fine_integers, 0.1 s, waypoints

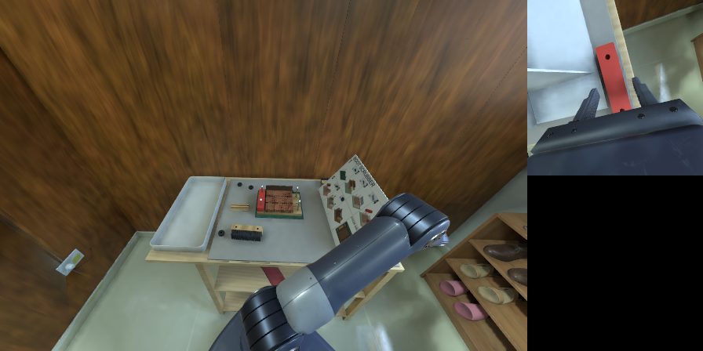R -109 -612 857, 29 -33 -90, -76 -65 0, 62. Base. Camera -2 88 1566, 54 -58 -61, -73 -68 0
-10861,-61208,85694,26342,-12045,6053,6219,0,0,0

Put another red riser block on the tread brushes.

-10557,-61510,84804,26253,-11847,6074,6219,1,6,0
